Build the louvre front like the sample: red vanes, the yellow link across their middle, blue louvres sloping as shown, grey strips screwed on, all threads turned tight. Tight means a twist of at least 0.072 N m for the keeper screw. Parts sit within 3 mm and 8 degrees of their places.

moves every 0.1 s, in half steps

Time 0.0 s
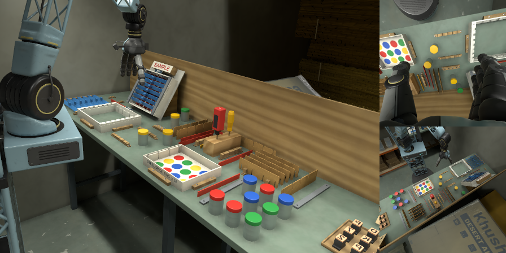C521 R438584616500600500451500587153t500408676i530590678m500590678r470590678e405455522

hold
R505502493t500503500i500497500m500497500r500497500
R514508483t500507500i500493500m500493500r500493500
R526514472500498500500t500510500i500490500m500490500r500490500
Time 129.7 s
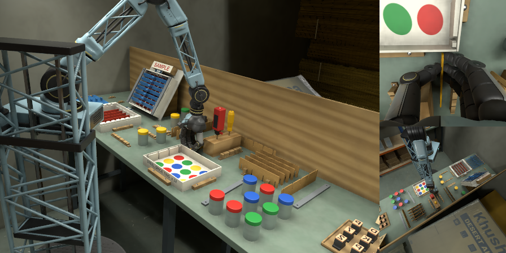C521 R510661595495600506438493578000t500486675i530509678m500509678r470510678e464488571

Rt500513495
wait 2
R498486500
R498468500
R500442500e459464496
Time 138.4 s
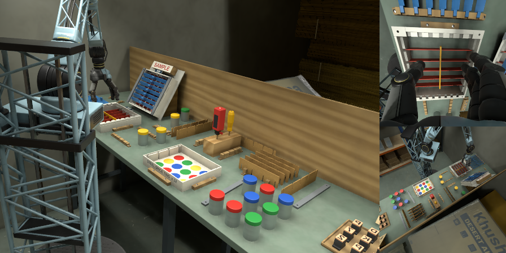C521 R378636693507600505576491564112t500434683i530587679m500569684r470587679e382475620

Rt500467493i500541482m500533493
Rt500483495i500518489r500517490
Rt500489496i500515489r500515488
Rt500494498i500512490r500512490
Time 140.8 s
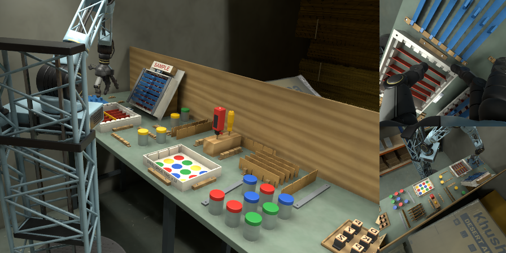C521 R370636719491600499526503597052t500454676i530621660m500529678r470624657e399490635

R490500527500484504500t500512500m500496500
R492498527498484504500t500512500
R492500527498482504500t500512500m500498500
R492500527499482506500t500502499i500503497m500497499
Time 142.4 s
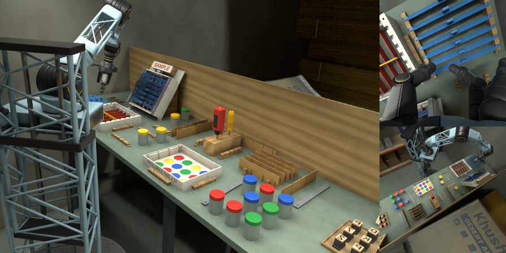C521 R363636742476597491474502596030t500472676i530624657m500525678r470625657e411513651

R492500527501482506500
R490500527501482508500
R492500527501484508500
R492500527501484506500
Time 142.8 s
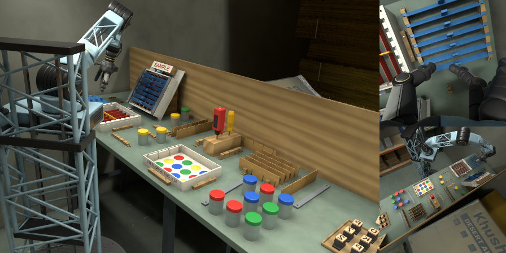C521 R361636748473595488461500592030t500472676i530624657m500525678r470625657e412520655

R492500527503484506500
R492500527503484506500
R494500527501482508500
R492500527501482508500
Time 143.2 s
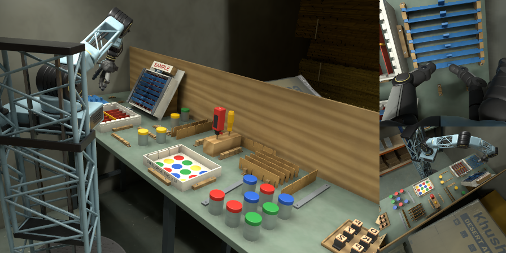C521 R359636754470594485450497586030t500472676i530624657m500525678r470625657e411528659

R492502527501484506500
R492502527503484506500
R492510527503484506500
R494522523501486506500
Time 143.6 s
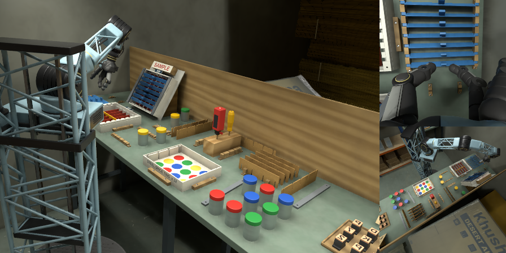C521 R357637759467593482440494579031t500472676i530624657m500525678r470625657e408537663

R495522516500490504500
hold
R498502500
hold
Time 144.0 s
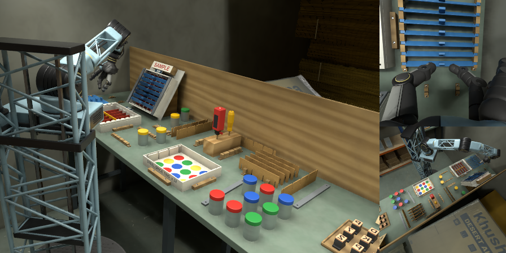C521 R357640761467592482437493578031t500472676i530624657m500525678r470625657e406542665

hold
R500528502
R500554500
R498558500e507536507
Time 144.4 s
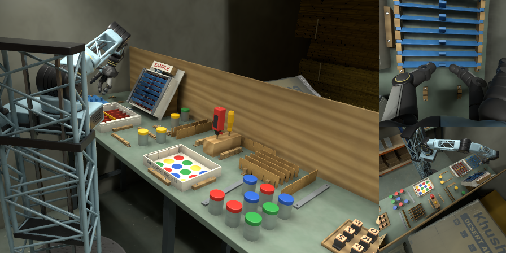C521 R357647761467592481437493578031t500472676i530624657m500525678r470625657e406545666

R500538500e507526505
R502516500
hold
R500500500500498500500
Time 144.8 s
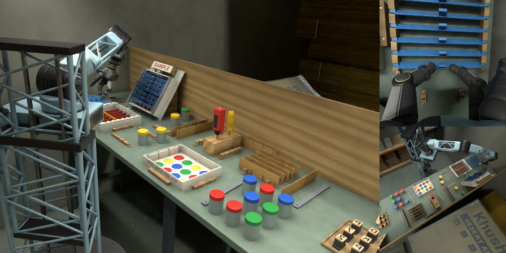C521 R357650761467593482437493578031t500472676i530624657m500525678r470625657e407549667

R500500500
hold
hold
hold
R496510498
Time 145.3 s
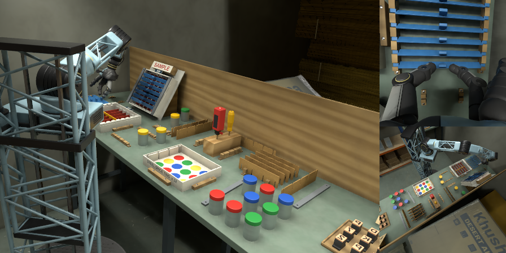C521 R357650761467592481437493577031t500472676i530624657m500525678r470625657e407549667

R492520497500498500500
R492526497
R498522500
R502514500
